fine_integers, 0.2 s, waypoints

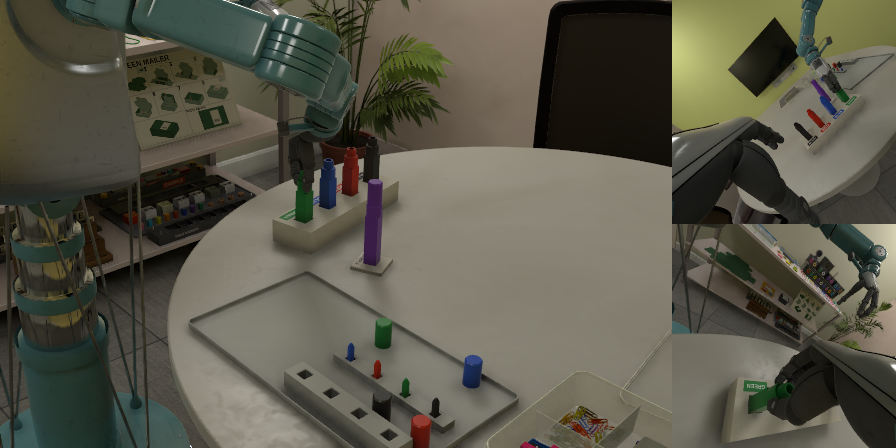R 396 -240 122, -1 -1 -100, 32 95 -1, 19, tips 15 30 124, 22 64 125, 4 65 125. L 592 103 234, 4 -26 -97, -17 95 -26, 96, tips 15 12 123, 21 -106 124, 4 -106 125. Base. Camera -444 -1375 747, 56 69 -45, 78 -62 2
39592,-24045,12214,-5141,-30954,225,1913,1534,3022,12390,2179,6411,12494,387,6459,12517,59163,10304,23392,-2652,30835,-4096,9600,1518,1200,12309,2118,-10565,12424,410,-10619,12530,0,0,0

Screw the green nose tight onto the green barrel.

39504,-23915,12214,-9522,-29874,78,459,1734,4922,11790,2089,5125,12091,448,5681,12260,59170,10281,23385,-2652,30835,-4088,9600,1518,1200,12309,2118,-10565,12424,410,-10618,12530,16,4,-1
